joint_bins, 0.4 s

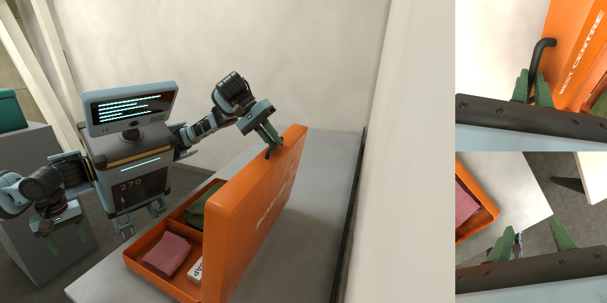R joints 137 68 -86 125 -73 102 58, 395 -309 205, 0 0 -100, 1 -100 0, 59. L joints 150 20 -87 54 72 -91 -41, 711 238 442, 62 23 -75, -71 -23 -66, 12. Torso joints 362. Base. Camera 1099 -240 678, -73 56 -39, 63 77 -7

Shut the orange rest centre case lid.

128 128 128 128 128 128 128 136 132 142 133 168 128 116 152 20 128 128 128 128
